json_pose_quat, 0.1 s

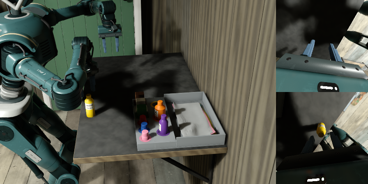R 292 -167 945, 0 -1 -100, -73 -68 1, 52. L 407 128 1005, 0 0 -100, -100 -4 0, 49. Base. Camera 405 -1355 1608, 7 86 -50, 99 -10 -3
{"right": {"position": [0.292, -0.167, 0.945], "rotation": [0.005, 0.916, -0.401, 0.001], "gripper": 0.052}, "left": {"position": [0.407, 0.128, 1.005], "rotation": [0.000, -0.722, 0.692, -0.002], "gripper": 0.049}, "base": [0.000, 0.000, 0.000]}

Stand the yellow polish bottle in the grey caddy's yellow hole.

{"right": {"position": [0.294, -0.166, 0.925]}}
